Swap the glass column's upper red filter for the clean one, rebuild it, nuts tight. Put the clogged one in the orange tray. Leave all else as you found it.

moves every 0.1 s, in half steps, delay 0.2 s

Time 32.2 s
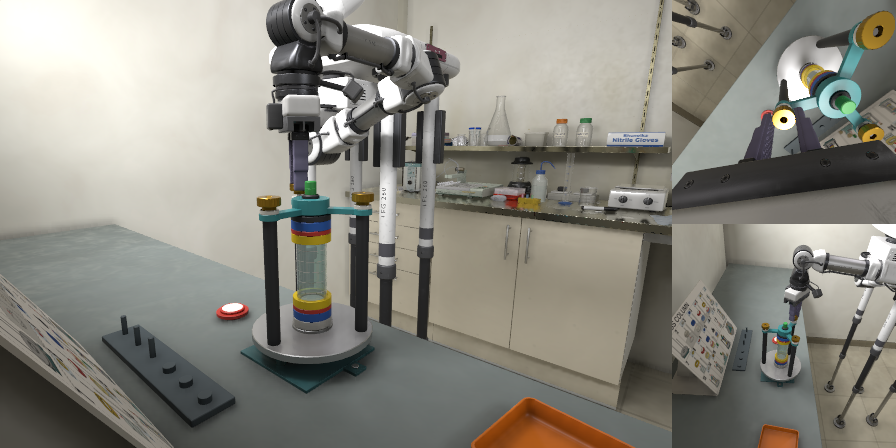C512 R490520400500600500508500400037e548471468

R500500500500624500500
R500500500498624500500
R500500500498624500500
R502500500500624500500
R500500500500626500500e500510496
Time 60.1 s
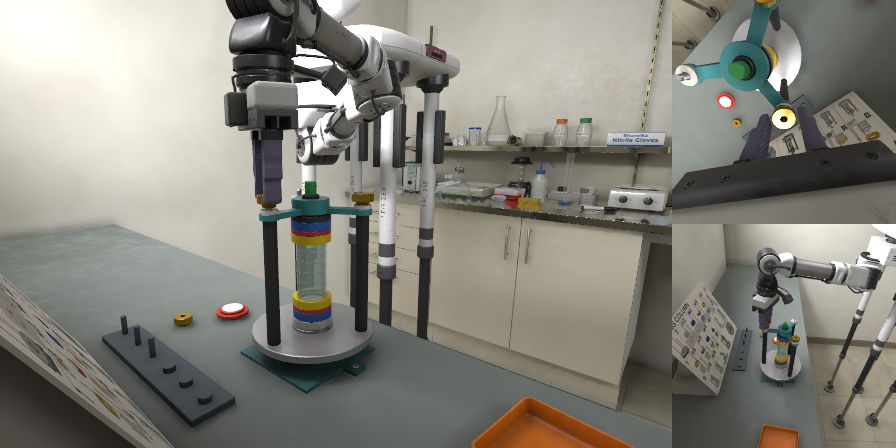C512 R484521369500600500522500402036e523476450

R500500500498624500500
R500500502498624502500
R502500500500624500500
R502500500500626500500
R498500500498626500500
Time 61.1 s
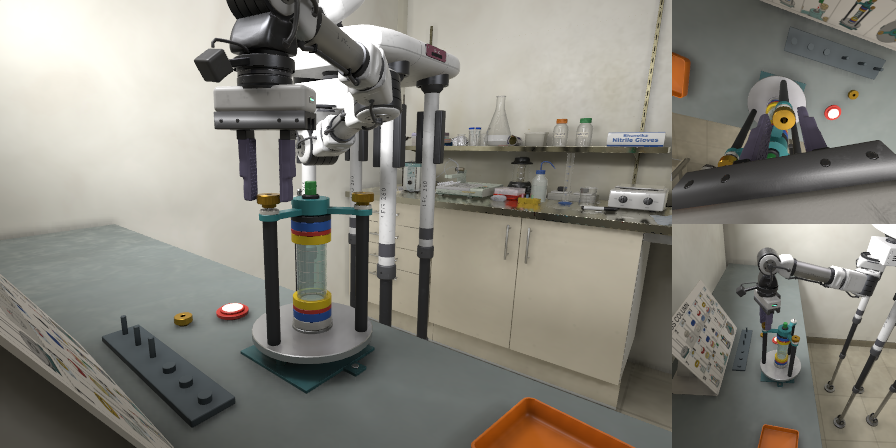C512 R484521369500600500409500542036e523481448

R500500500500624500500
R498502500500624500500
R500502500500624500500
R502500500500626500500
R500498500500626500500
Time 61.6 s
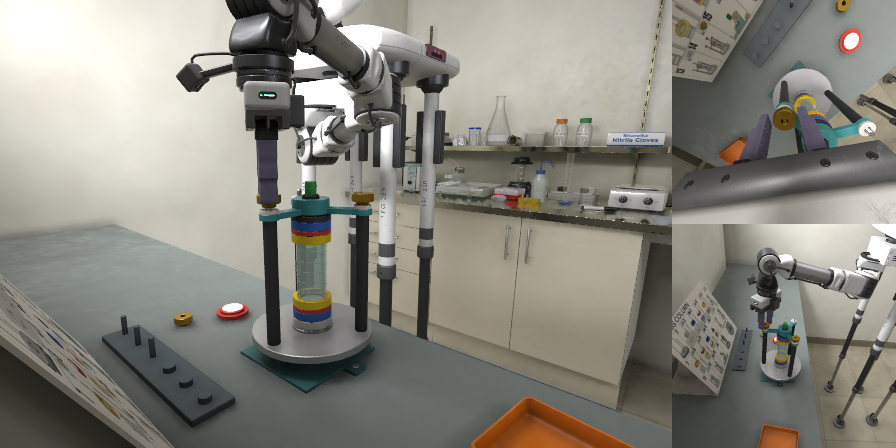C512 R484521369500600500498500600036e523482448

R500500500498624500500
R500500500498624500500
R500500500500624500500
R500500500500626500500
R500500500500618500483
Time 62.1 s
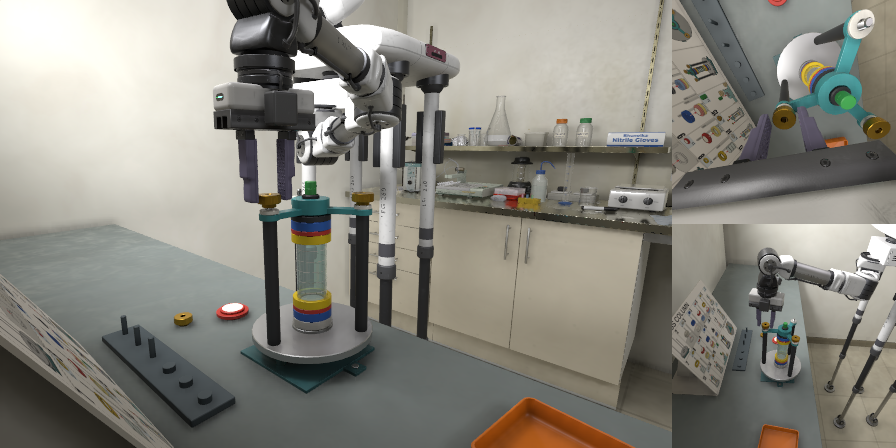C512 R484521369500600500589500545036e523484448

R500500500500576500500
hold
hold
R500500500500492500500
R500500500500450500500
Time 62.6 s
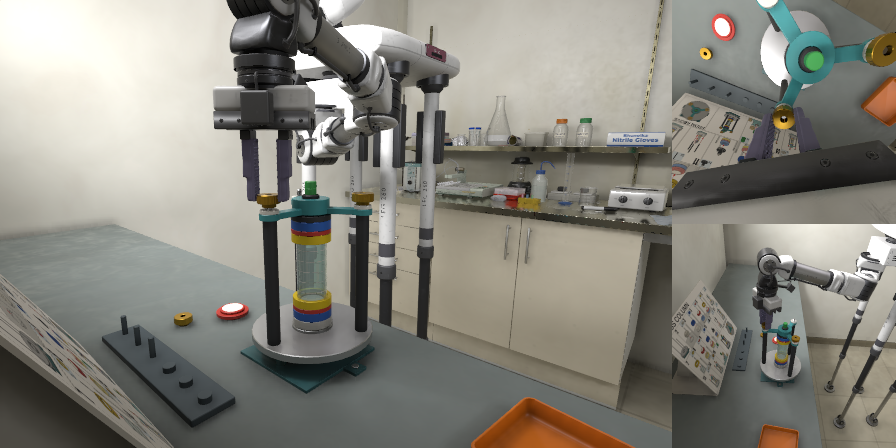C512 R484521369500600500600500491026e523484447

R500500500500404500500
R500500500500380500500
R498500500500376500500
R498500500502376500500
R498500500502376500500
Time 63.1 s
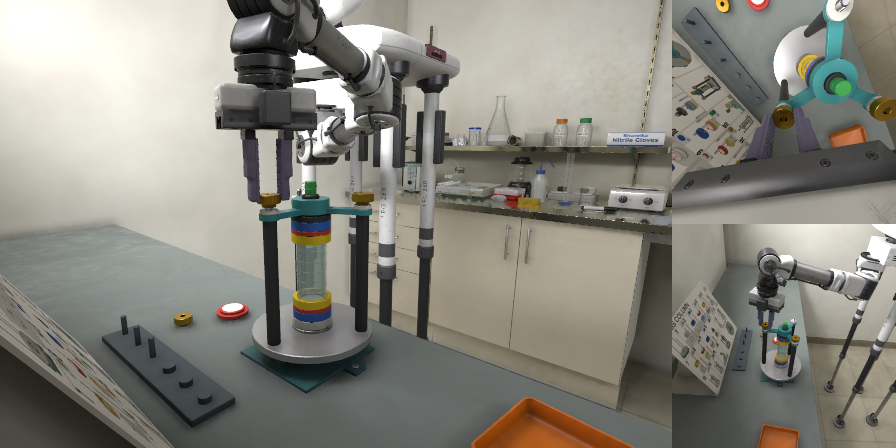C512 R484521369500600500577500564026e523483448

R498500500502374500500
R498500500502374500500
R498500498502374500500e496504498
R498500498502376500500
R498500498502376500500
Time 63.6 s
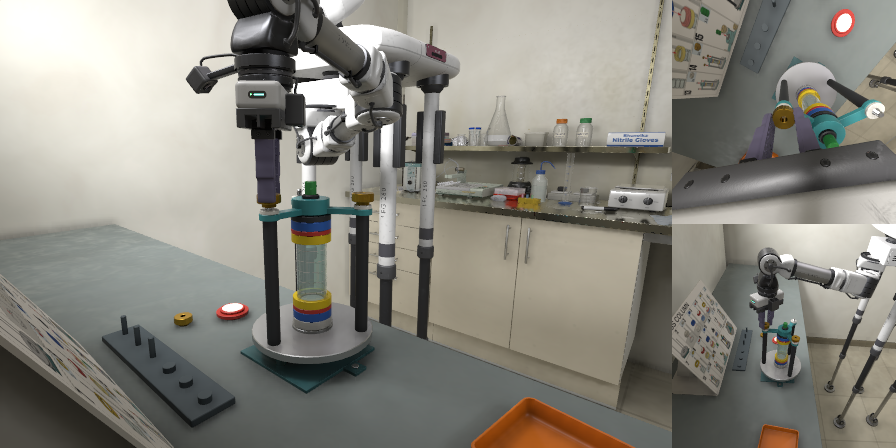C512 R485520369500600500476500597026e523482448

R498500498500374500500
R498500498500374502500
R498500498500376502500
R498500498500376500500
R498500498500374500500
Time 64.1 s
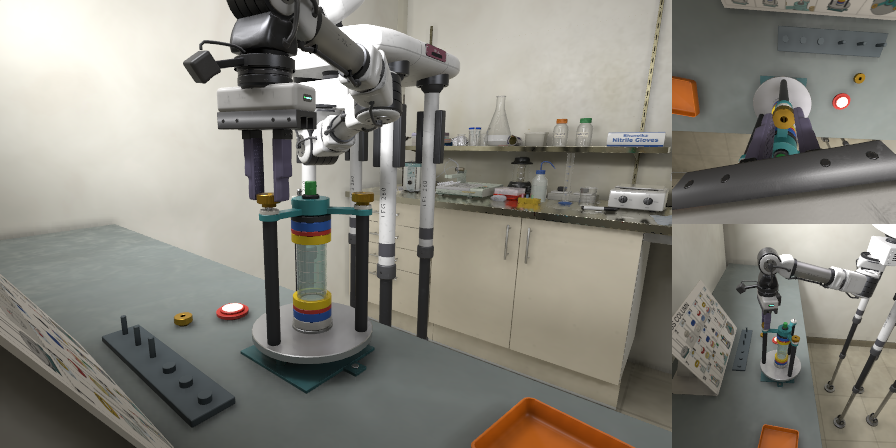C512 R484520370500600500402500522026e523481448

R498500498500374502500
R498500498500374502500
R498500498502376500500
R498500498502376500500
R498500498500374500500
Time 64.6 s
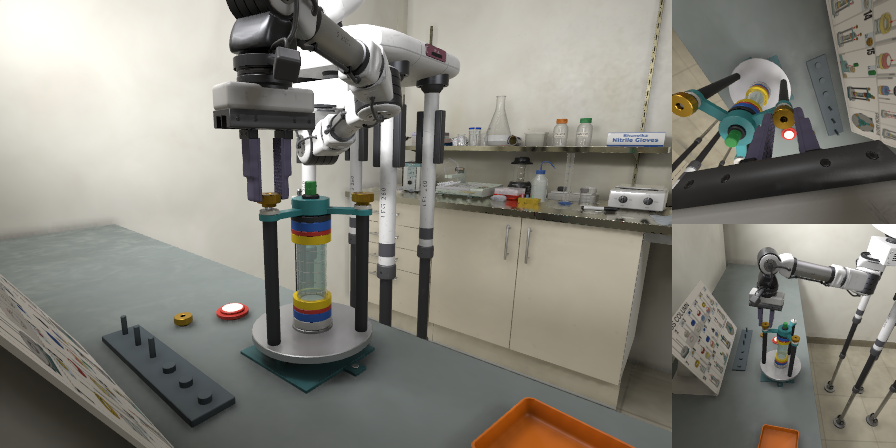C512 R484520369500600500447500415026e523479449

R500500498500374500500
R500500498500376500500
R500500498500384500500
R500500498500424500500
hold
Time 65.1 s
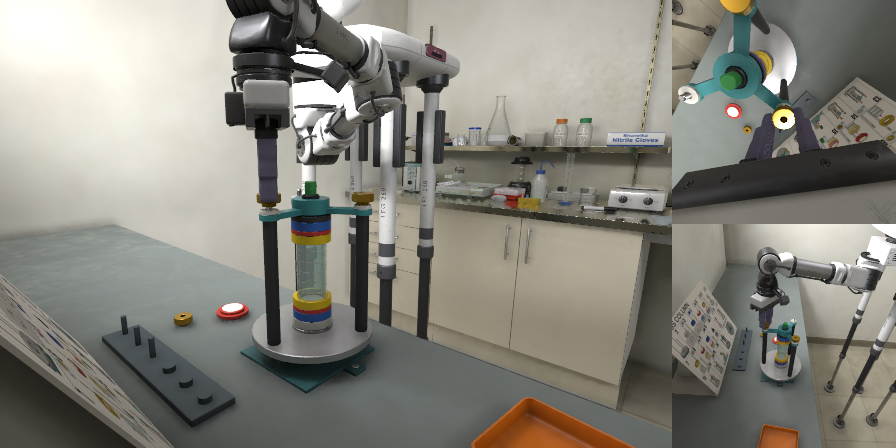C512 R484520369500600500542500409026e523476450

R498500500500494502500
hold
hold
R500500500500502500510
R500500500500510500500
R500500500500552500500
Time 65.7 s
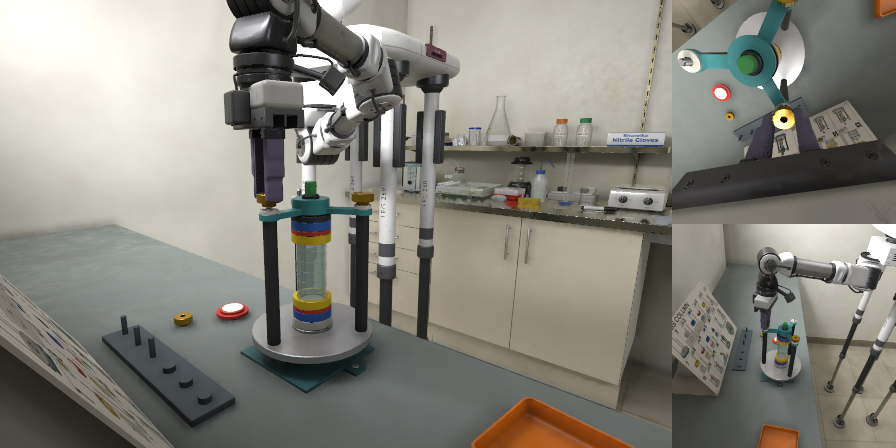C512 R484520369500600500554500416026e523475450

R500500500500596500500
R500500498500620500500
R500500498500624500500
R500502500500624500500
R500500502500624500500
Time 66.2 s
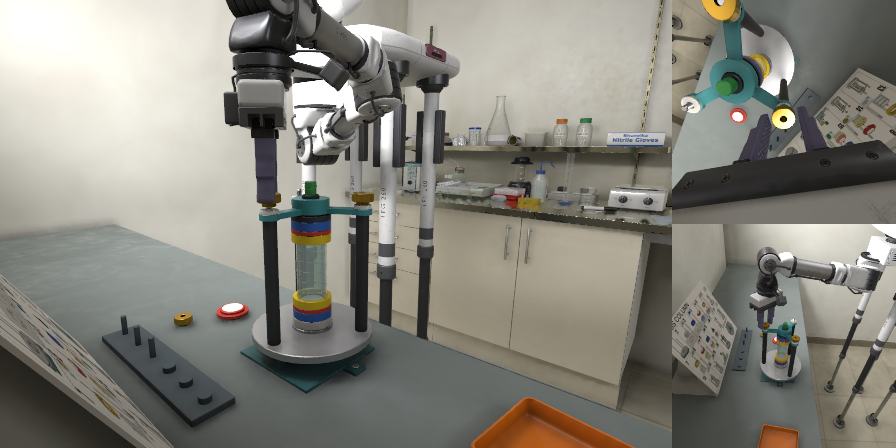C512 R484520369500600500489500401036e522477449

R500500500498624500500
R500500500498626500500
R500500500500626500500
R502500500500624500500
R500500500500624500500
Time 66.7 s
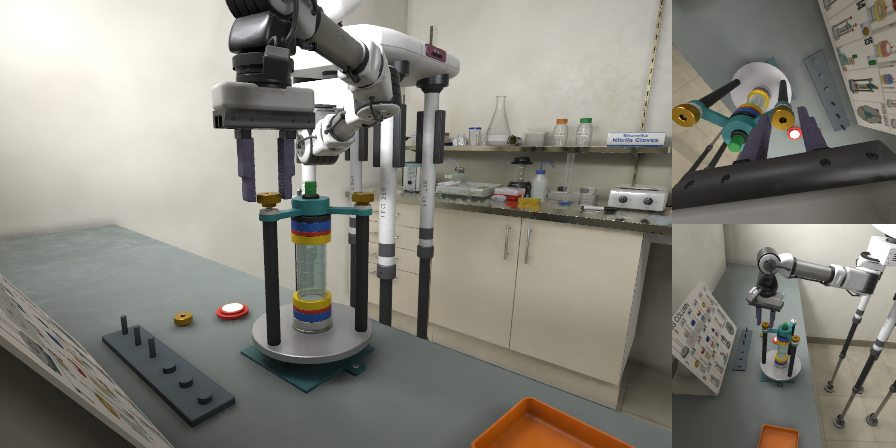C512 R484520369500600500406500467036e523479449

R500500500500624500500
R500500500498624500500
R500500500498624502500
R500500500500626500500
R500500500500626500500
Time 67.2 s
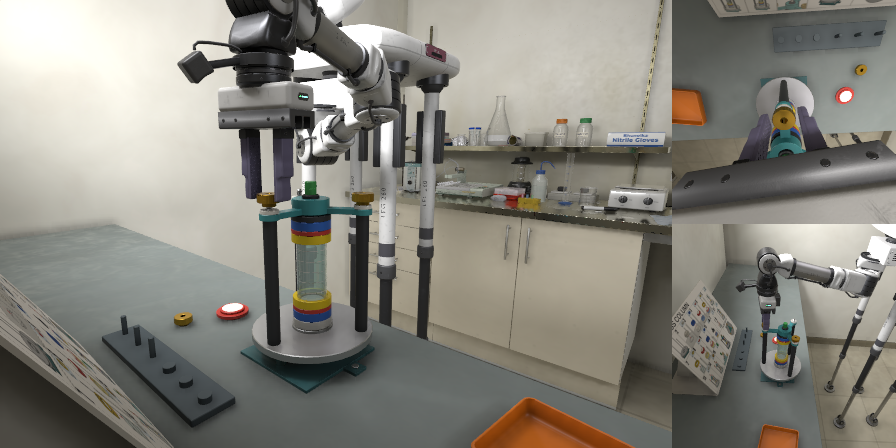C512 R484520369500600500428501570036e523481448

R500502500500624500500
R502500500500624500500
R500500500498624500500
R498500500498626500500
R500500500500626500500
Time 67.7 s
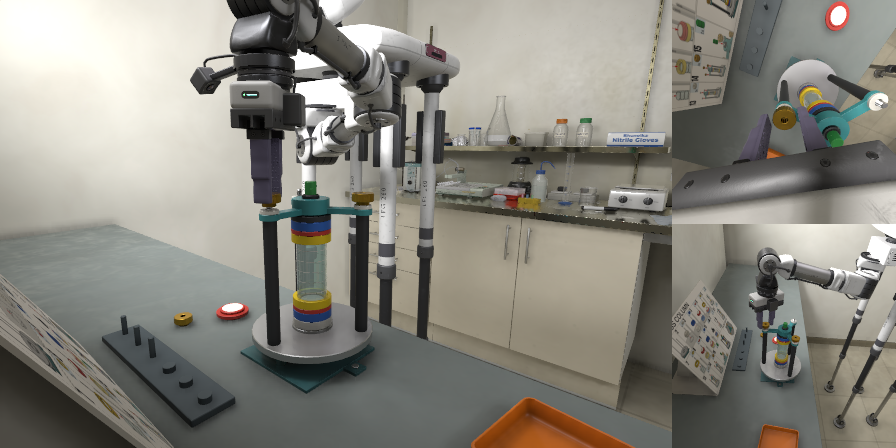C512 R484520369500600500531500595036e523483448

R500500500500624500500
R500500500500624500500
R500500500498616500483
R500500500498576500500
R500500500500530500500
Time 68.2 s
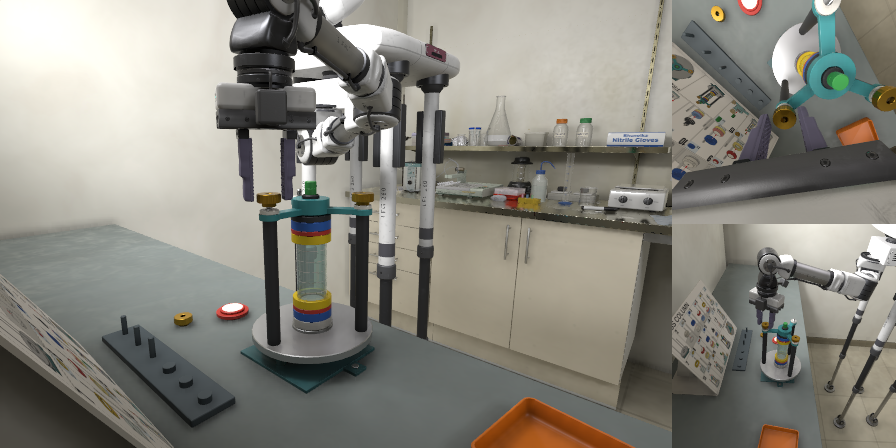C512 R484520369500600500599500514036e523484447

hold
hold
hold
R500500500500492500500
R500500500500450500500
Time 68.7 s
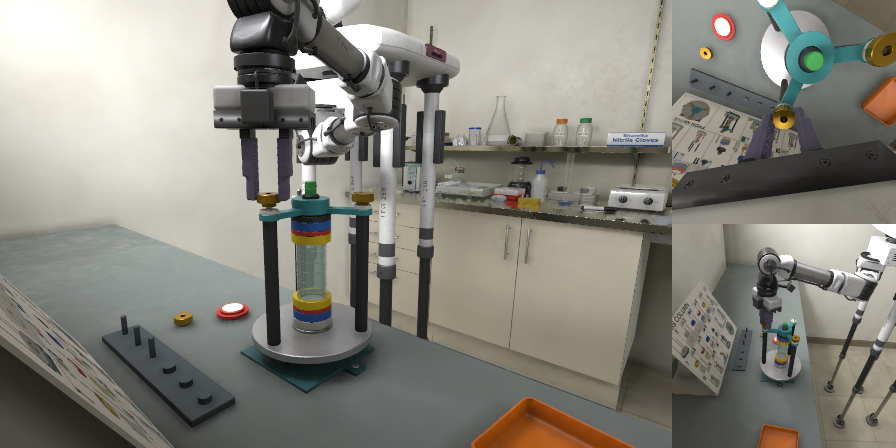C512 R484520369500600500600500491028e523484447

R500500500500404500500
R500500500502380500500
R498500500502376500500
R498500500502376500500
R498500500500376500500
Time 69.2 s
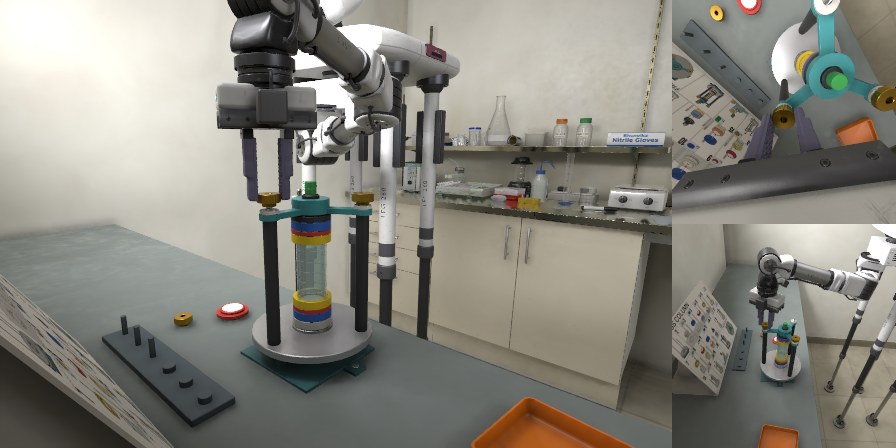C512 R484520369500600500584500555028e523483448

R498500500502374500500
R498500500502374500500e496502498
R498500498502376500500
R498500498502376500500
R498500498502374500500
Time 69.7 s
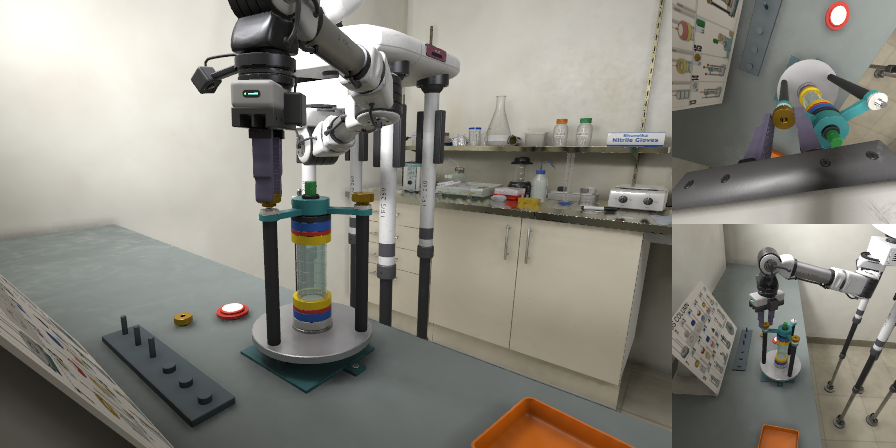C512 R485520369500600500487500599028e523482448

R498500498500374500500
R498500498500374500500
R498500498500376502500
R498500498500376502500
R498500498500374500500
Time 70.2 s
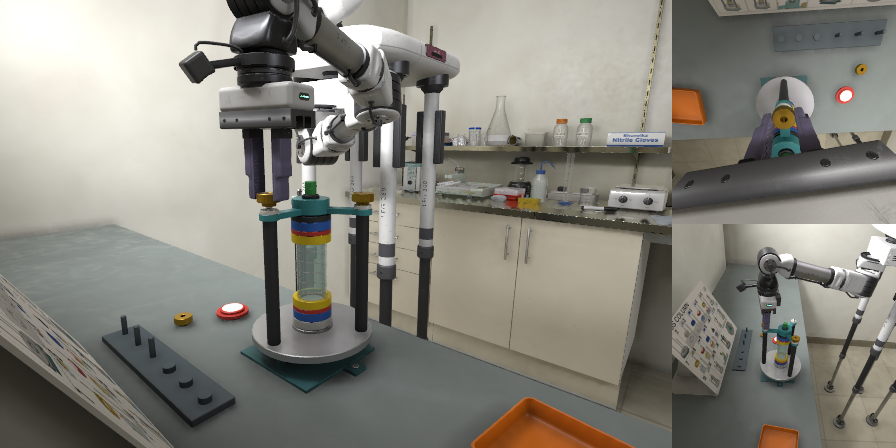C512 R484520369501600500405500532028e523481448

R498500498500374500500
R498500498500376502500
R498500498500376500500
R498500498500374500500
R498498498500374502500
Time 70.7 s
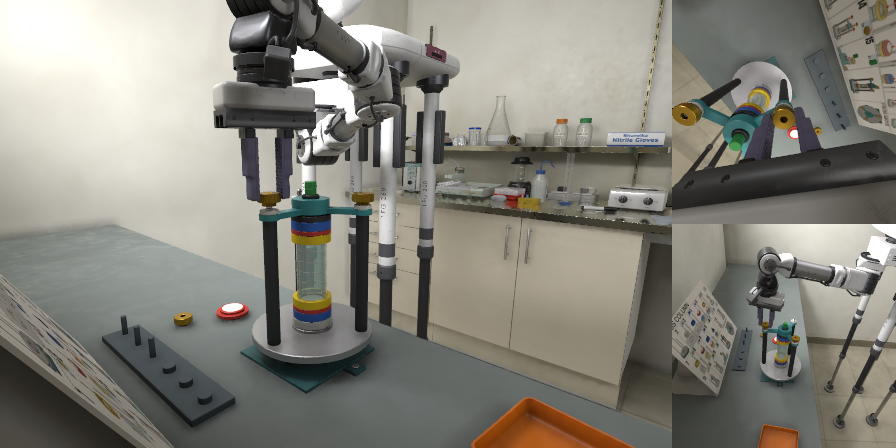C512 R484520369500600500430500429028e523478449

R500496498500374502500
R500494498502376500500
R500496500502384500500
R500498500500424500500
R500498500
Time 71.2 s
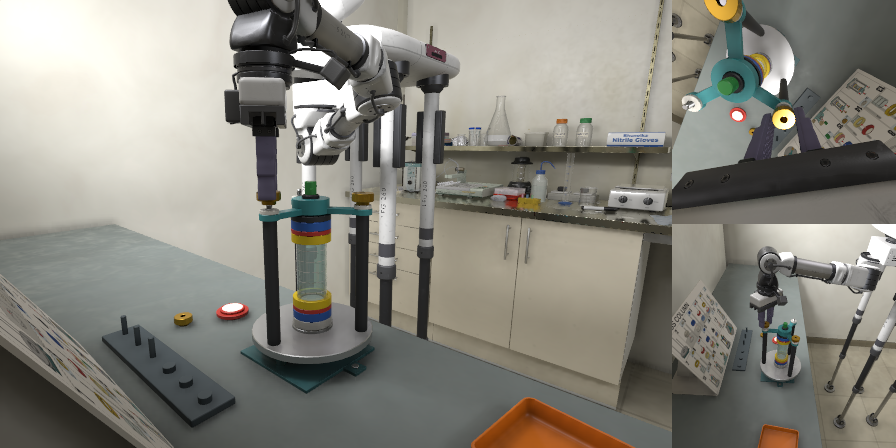C512 R484519369500600500533500406028e522475450

hold
hold
R500482500500510500500
R498464504500522500500
R488454523500544500500
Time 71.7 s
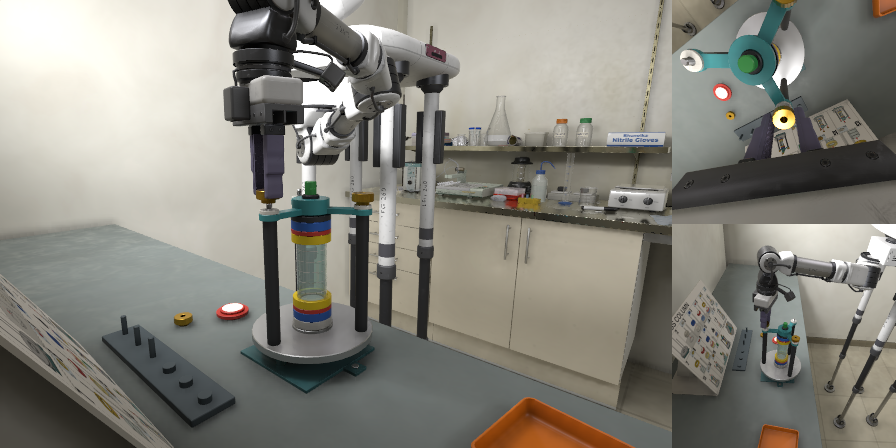C512 R484519369500600500553500415028e522474450

R478456546500564500500
R465470575500574500500e544486526
R455488597500576500500e556496529
R450498610500576500500
R448502614500576500500
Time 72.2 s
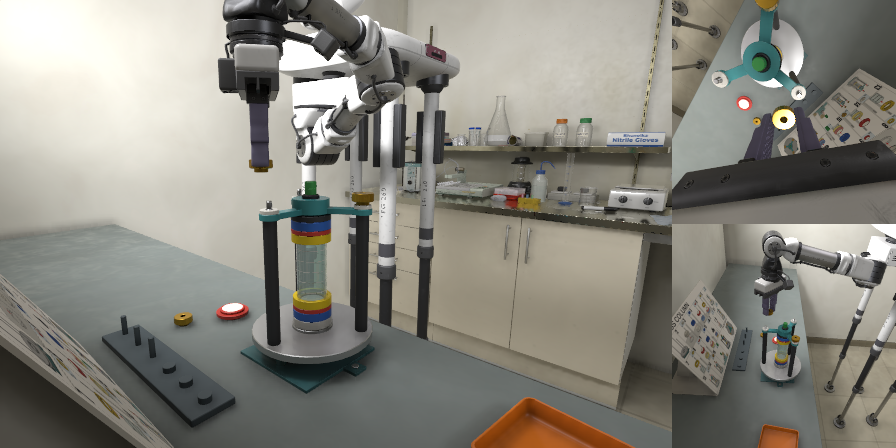C512 R479510380500600500507500400028e529470455

R448508612502576500500
R448518608502576500500
R451536598502576500500
R456556589500576500500
R463578575502576500500
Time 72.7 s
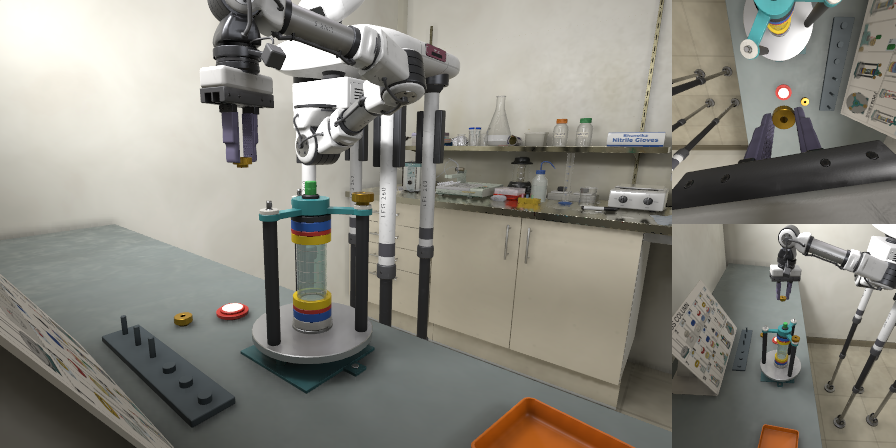C512 R464513411500600499436500423028e538472460

R470594564502576500500
R476608550500576500500
R481616538500576500500e509578485
R485620529500576500500
R490622519500574500500
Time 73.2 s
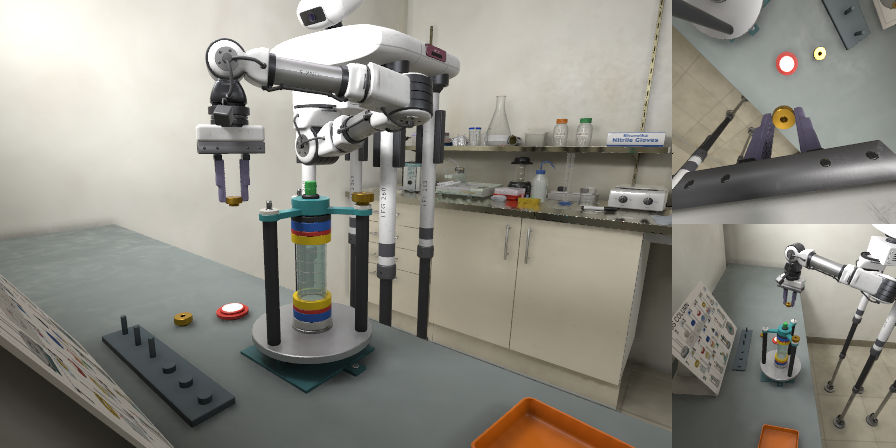C512 R457535426500600500403500474028e541487456

R493622511500574500500
R495618508500574500500
R497600506500564500500
R500578502500548500500
R500552500500526500500
